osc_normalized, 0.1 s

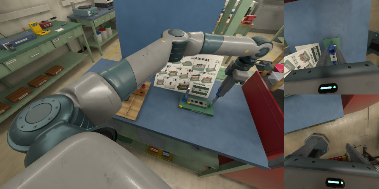R 439 -284 233, 0 0 -100, 0 -100 0, 128. L 737 0 176, 0 0 -100, -92 -38 0, 30. Base. Head 42 48. Camera 115 51 639, 49 45 -75, 67 -74 0

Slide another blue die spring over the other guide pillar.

[0.000, 0.000, 0.000, 0.000, 0.000, 0.000, -1.00, 0.000, 0.001, -0.060, 0.000, 0.000, 0.000, 1.00, 0.000, 0.000, 0.000, 0.000, 0.000]
